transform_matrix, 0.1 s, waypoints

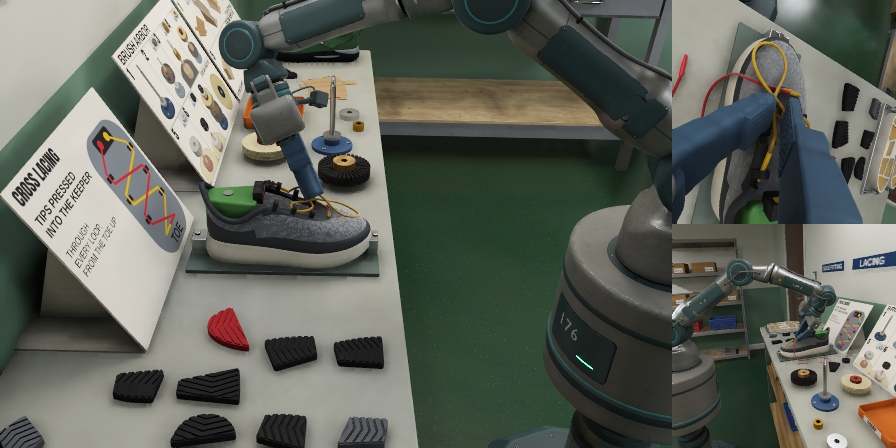R 559 -239 964, -25 53 -81, 33 83 45, 10. Base. Camera 849 650 1502, -29 -79 -54, -94 34 2
matrix: -0.912 0.326 -0.248 0.559 0.153 0.833 0.531 -0.239 0.380 0.446 -0.810 0.964; gripper: 0.010
base: 0.000 0.000 0.000

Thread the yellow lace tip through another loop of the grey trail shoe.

matrix: -0.911 0.334 -0.241 0.560 0.163 0.830 0.533 -0.238 0.378 0.447 -0.811 0.965
